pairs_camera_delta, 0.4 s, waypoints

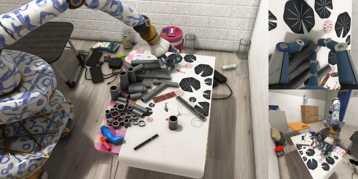R 171 -120 1385, 57 58 59, 44 39 -81, 29, tips 0 -23 147, 18 10 146, -21 12 147. Camera 1236, -6 -71 -70

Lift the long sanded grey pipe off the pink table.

position x=+0 y=-5 z=-5 grip=-2 thumb thumb_x=+0 thumb_y=+0 thumb_z=+0 index index_x=-1 index_y=+0 index_z=+0 middle middle_x=+1 middle_y=-1 middle_z=+0
